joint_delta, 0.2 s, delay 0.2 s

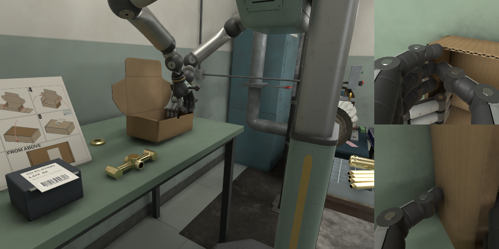R joints 69 35 -113 81 -37 5 44, 503 -129 27, -1 40 -92, -2 92 40, 4, tips 0 0 142, 23 22 146, 0 22 146, -23 22 146. L joints 72 11 -107 89 -49 -9 72, 422 -104 98, -6 -37 -93, 2 93 -37, 0, tips 0 8 145, 23 -3 145, 0 -6 147, -23 -5 145. Torso joints 888. Base. Camera -156 791 336, 52 -81 -28, -84 -55 2

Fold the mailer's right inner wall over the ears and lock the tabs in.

R486484497471507508494496t500506497i500494499m500494499r500494499 L490492491482507496489500t500498498i500500501m500501500r500499501 T498 B500500500
